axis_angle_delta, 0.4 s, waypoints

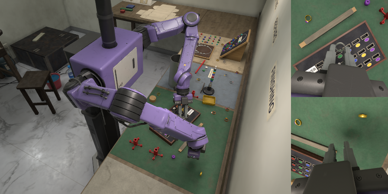R 538 -94 90, 3 24 -97, 24 -94 -23, 21. L 414 85 114, 26 -37 -89, -83 -55 -1, 20. Base. Camera 563 -606 930, -34 62 -70, 88 47 -1

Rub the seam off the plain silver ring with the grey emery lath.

right position: -8.5 6.4 5.7; rotation: 0.68 0.45 0.58 37.3
left position: 0.7 -6.3 0.4; rotation: -0.85 -0.52 0.07 15.5; gripper: 0.0
base: 0.0 0.0 0.0
